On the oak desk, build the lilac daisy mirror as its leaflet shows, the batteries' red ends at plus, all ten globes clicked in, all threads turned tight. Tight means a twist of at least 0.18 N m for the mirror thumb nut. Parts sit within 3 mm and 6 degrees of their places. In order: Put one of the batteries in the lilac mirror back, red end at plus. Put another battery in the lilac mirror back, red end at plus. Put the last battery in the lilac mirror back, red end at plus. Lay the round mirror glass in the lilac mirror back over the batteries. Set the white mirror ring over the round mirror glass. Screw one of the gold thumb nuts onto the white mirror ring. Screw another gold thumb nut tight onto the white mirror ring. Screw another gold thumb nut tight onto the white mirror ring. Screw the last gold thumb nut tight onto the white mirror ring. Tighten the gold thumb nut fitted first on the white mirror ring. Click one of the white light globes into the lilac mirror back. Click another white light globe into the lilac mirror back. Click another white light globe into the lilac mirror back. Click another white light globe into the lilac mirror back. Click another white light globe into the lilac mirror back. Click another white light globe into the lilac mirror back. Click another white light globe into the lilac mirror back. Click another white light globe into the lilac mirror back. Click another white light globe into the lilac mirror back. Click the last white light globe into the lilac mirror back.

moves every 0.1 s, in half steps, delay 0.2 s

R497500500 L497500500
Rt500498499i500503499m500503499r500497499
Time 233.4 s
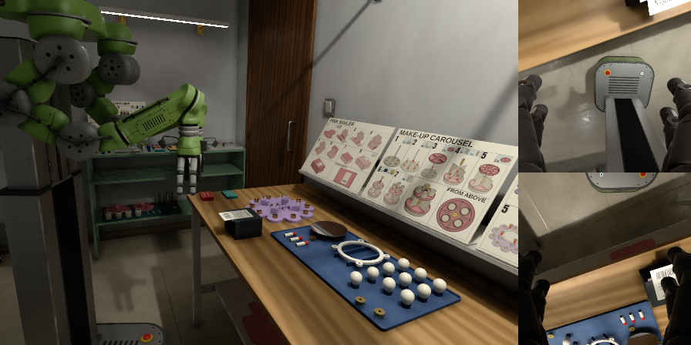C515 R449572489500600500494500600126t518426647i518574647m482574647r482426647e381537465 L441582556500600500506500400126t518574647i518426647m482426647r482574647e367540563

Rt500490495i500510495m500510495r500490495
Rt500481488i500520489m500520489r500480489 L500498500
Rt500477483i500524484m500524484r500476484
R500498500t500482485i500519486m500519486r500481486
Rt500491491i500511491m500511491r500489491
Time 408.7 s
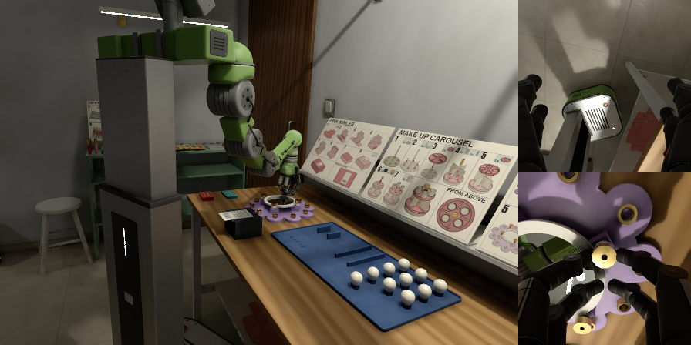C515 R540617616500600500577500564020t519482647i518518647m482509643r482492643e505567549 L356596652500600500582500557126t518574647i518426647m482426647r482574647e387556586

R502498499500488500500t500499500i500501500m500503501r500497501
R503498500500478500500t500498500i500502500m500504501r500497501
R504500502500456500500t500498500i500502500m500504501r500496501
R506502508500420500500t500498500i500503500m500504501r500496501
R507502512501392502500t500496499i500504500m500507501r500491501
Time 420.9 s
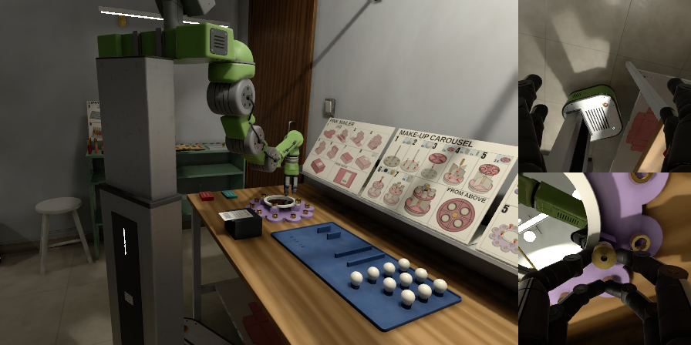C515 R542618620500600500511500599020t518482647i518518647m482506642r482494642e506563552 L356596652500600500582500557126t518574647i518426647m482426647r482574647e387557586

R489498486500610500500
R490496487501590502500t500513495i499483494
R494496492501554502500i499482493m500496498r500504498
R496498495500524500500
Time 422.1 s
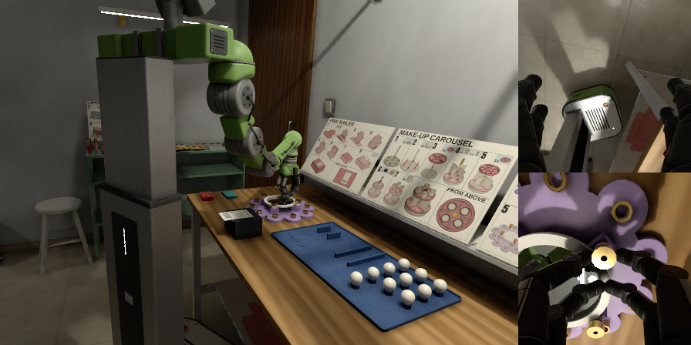C515 R539618616500600500586500551022t518481647i518519647m482507643r482493643e505567549 L356596652500600500582500557126t518574647i518426647m482426647r482574647e387557586

R510488510500400500500t500498499i500502499m500503500r500497500
R510490513502384499500t500496499i500504499m500510502r500491502
R506496515502380499500i500502500m500512503r500489503
R502498516500378500500t500499500m500511503r500490503
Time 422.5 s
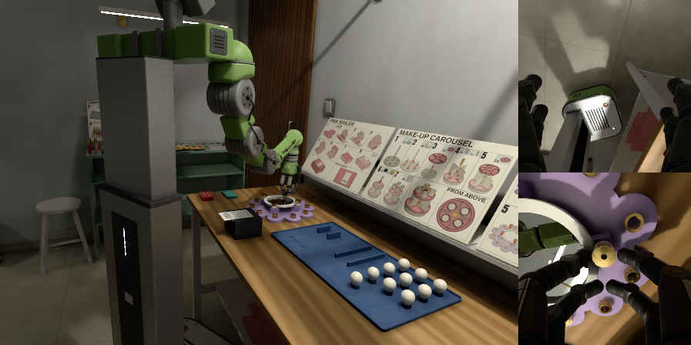C515 R541616618500600499548501588027t518479647i518521647m482509643r482490643e506565550 L356596652500600500582500557126t518574647i518426647m482426647r482574647e387557586

R499498516500378500500m500507502r500493502
R495498514500380500500m500504501
R490498513500380500500
R487498510500380500500r500498500
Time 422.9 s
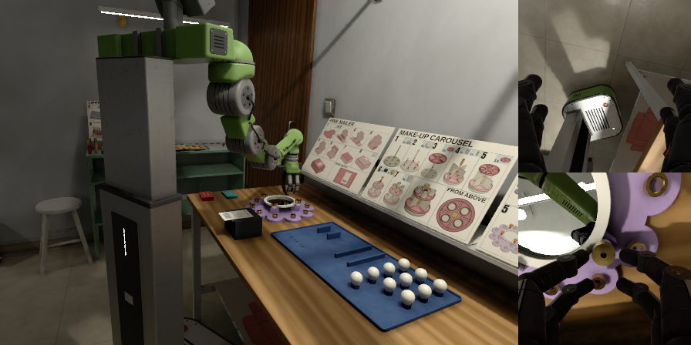C515 R541616622500600500464500593031t518477647i518523647m482521646r482479646e506561553 L356596652500600500582500557126t518574647i518426647m482426647r482574647e387557586

R485500506500378500500
R484498505500378500500
R483498500500378500500
R482498496501380502500
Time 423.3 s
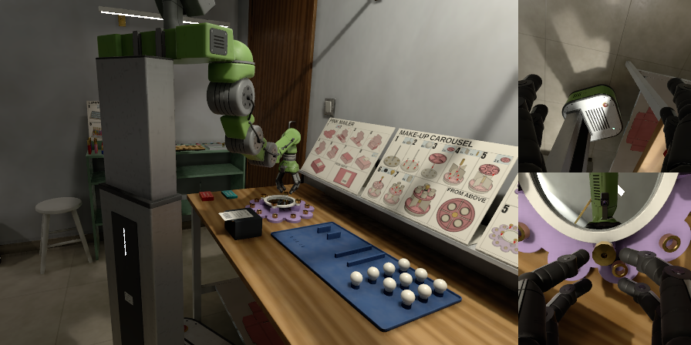C515 R539616624500600499406500533030t518477647i518523647m482522646r482477646e506559555 L356596652500600500582500557126t518574647i518426647m482426647r482574647e387557586

R481500492501380502500
R483498490500380500500
R486498485500380500500
R490500483500378500500
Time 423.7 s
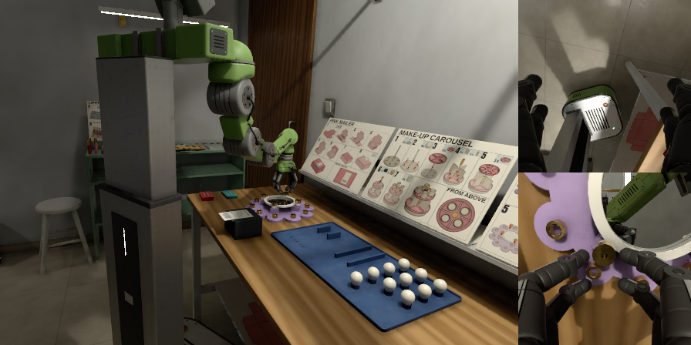C515 R535616624500600500413500451030t518477647i518523647m482523646r482477646e504559554 L356596652500600500582500557126t518574647i518426647m482426647r482574647e387557586

R493498480500378500500
R496498481500378500500
R499498478500380500500
R504500479500380500500
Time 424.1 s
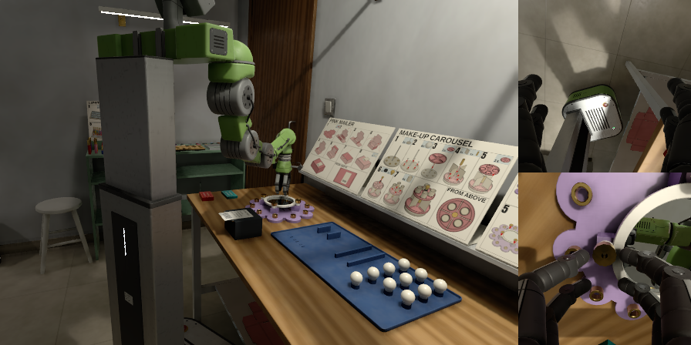C515 R533616621500600500481500402030t518477647i518523647m482523646r482477646e502559551 L356596652500600500582500557126t518574647i518426647m482426647r482574647e387557586

R508500481500380500500
R510498483500384500500
R511498484500396500500
R508498491500430500500
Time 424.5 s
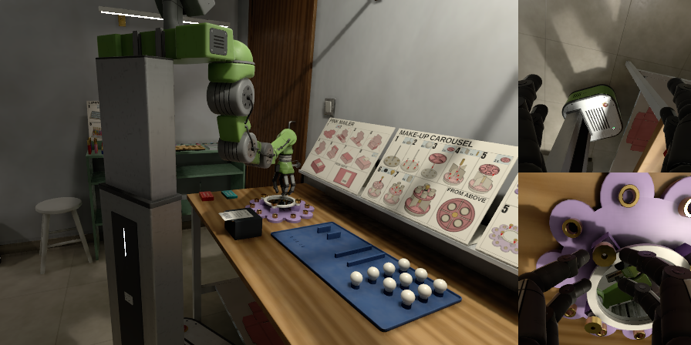C515 R534616617500600500562500421030t518477647i518523647m482523646r482477646e501559548 L356596652500600500582500557126t518574647i518426647m482426647r482574647e387557586

R505500494500464500500t500503500i500496499m500498500r500502500
Rt500505500i500494499m500496500r500504500
Rt500505500i500494500
R500498497500500500500t500505500i500495500m500496500r500504500
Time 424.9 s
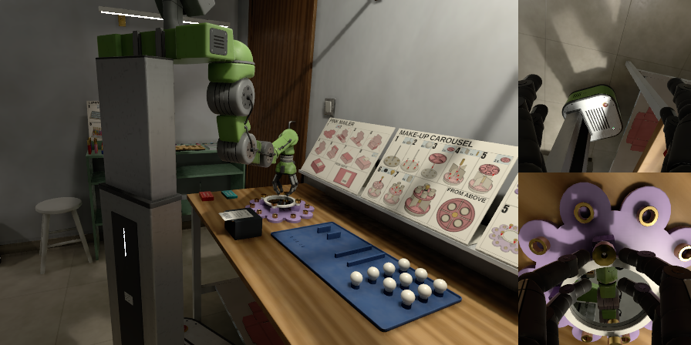C515 R535616616500600500589500455027t518479647i518522647m482522646r482477646e502557546 L356596652500600500582500557126t518574647i518426647m482426647r482574647e387557586

Rt501500500i500501500m500496500r500504500
Rm500496500r500504500
Rm500496500r500504500
Rm500496501r500504501
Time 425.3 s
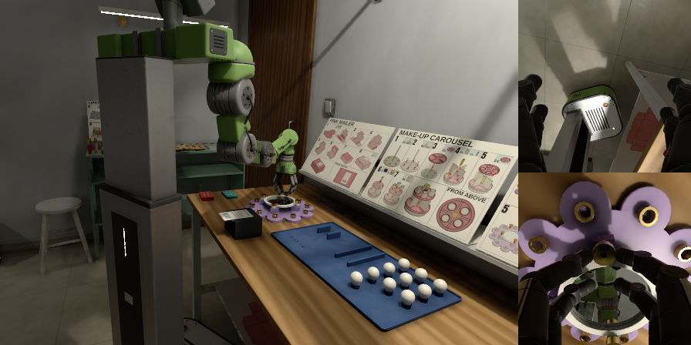C515 R535616616500600500589500455023t519481647i518519647m482517646r482482646e502557546 L356596652500600500582500557126t518574647i518426647m482426647r482574647e387557586

Rm500496501r500504501
Rt499500500m500495500r500505500
Rm500494500r500506500
Rm500494500r500506500
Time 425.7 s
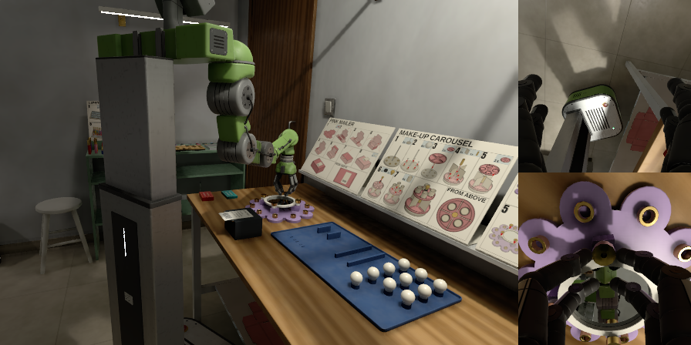C515 R535616616500600500589500455024t519480647i518520647m482513647r482487647e502557546 L356596652500600500582500557126t518574647i518426647m482426647r482574647e387557586

Rm500494500r500506500
Rt500507498i500492498m500492496r500508496
Rt500520492i500474489m500475485r500525485
Rt500531484i500460476m500462471r500538471
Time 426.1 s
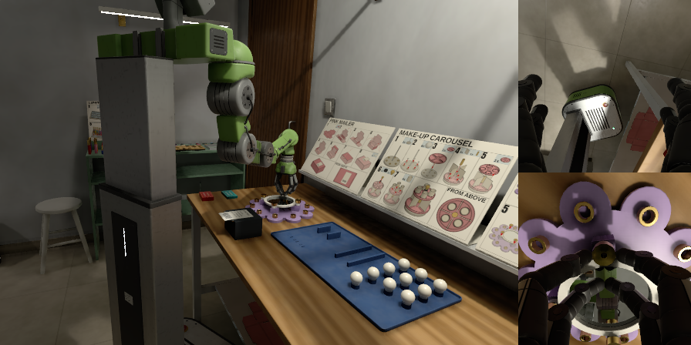C515 R535616616500600500589500455024t518480647i518520647m482507647r482493647e502557546 L356596652500600500582500557126t518574647i518426647m482426647r482574647e387557586

R500500497t500532482i500458473m500461468r500540468
R499508498t500524486i500464477m500462471r500538471
R498512497500508503500t501525485i500463476m500462470r500538470
R493512500500544503500i500462475m500461469r500539469
